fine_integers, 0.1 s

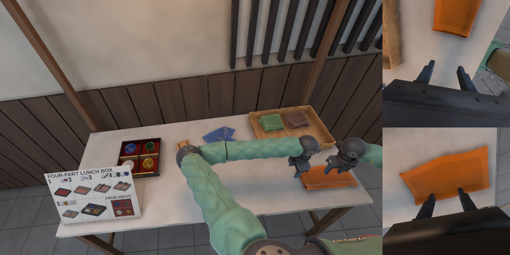R 540 -293 885, 1 2 -100, -5 -100 -2, 55. L 550 -91 925, 1 -1 -100, -100 -1 -1, 55. Base. Camera 46 353 1878, 67 4 -74, -6 -99 -10
54048,-29287,88513,-31245,831,-214,5500,54996,-9130,92518,-22238,22111,-216,5514,0,0,0

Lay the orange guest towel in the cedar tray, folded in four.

54341,-29060,88549,-31369,78,-74,5499,55351,-8786,92700,-22256,22127,-95,5514,0,-2,-1
